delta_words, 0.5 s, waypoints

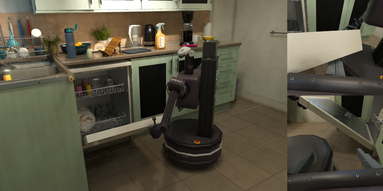R 282 864 2046, -66 26 -70, -73 0 69, 110. L 80 769 1503, 12 25 96, 99 -8 -11, 0. Base. Camera 1219, -1 33 94, 100 3 0

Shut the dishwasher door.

R left 1 down 1 tipaway 0 L left 48 up 95 away 85 tipaway 11 cw 8 tipright 4 open 5 B501500497
